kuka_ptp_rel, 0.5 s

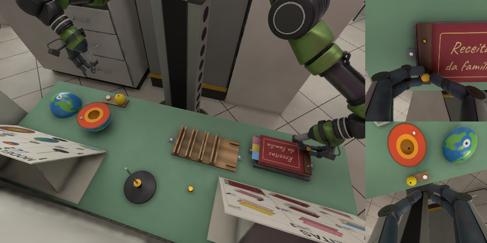R joints -2 -16 124 41 -103 103, 354 -141 193, 0 0 -100, 0 -100 0, 17, tips 0 -18 145, 12 16 146, -12 16 146. L joints 73 34 36 14 -107 20, 248 676 47, 0 0 -100, 7 -100 0, 9, tips 0 14 129, 12 -11 131, -12 -12 131. Torso joints 835. Base. Camera 684 419 653, -49 -26 -83, -45 89 -1

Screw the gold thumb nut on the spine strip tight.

R: PTP_REL {A1 -0.04, A2 -0.09, A3 0.11, A4 -0.02, A5 0.03, A6 0.02}
R: GRIP(17.4)
L: PTP_REL {A1 -6.09, A2 -3.32, A3 5.80, A4 -29.54, A5 2.18, A6 -44.00}
L: GRIP(0.0)
